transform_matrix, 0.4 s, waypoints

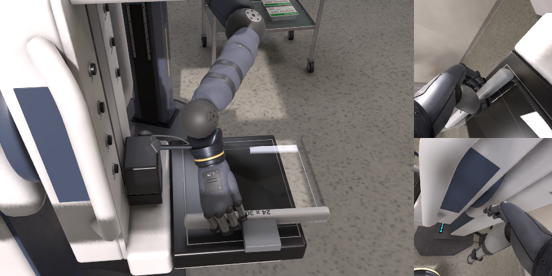R 436 71 311, 0 0 -100, 100 0 0, 96, tips 15 -12 123, 21 106 124, 4 106 125, -13 107 122, -28 104 102. L 666 490 34, -17 25 -95, -94 -32 8, 20, tips 15 -27 124, 22 -62 125, 4 -62 125, -12 -61 123, -28 -59 109. Camera 1144 591 723, -70 -20 -68, -27 96 0
right matrix: 0.000 1.000 -0.001 0.436 1.000 0.000 -0.001 0.071 -0.001 -0.001 -1.000 0.311; gripper: 0.096; thumb: 0.015 -0.012 0.123; index: 0.021 0.106 0.124; middle: 0.004 0.106 0.125; ring: -0.013 0.107 0.122; little: -0.028 0.104 0.102
left matrix: 0.290 -0.942 -0.167 0.666 -0.913 -0.325 0.246 0.490 -0.286 0.081 -0.955 0.034; gripper: 0.020; thumb: 0.015 -0.027 0.124; index: 0.022 -0.062 0.125; middle: 0.004 -0.062 0.125; ring: -0.012 -0.061 0.123; little: -0.028 -0.059 0.109

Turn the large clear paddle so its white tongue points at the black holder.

right matrix: 0.000 1.000 0.000 0.436 1.000 0.000 0.000 0.070 0.000 0.000 -1.000 0.311
left matrix: 0.285 -0.945 -0.159 0.666 -0.914 -0.318 0.251 0.489 -0.288 0.074 -0.955 0.038; gripper: 0.005; thumb: 0.020 -0.070 0.103; index: 0.020 -0.038 0.115; middle: 0.004 -0.050 0.119; ring: -0.011 -0.050 0.118
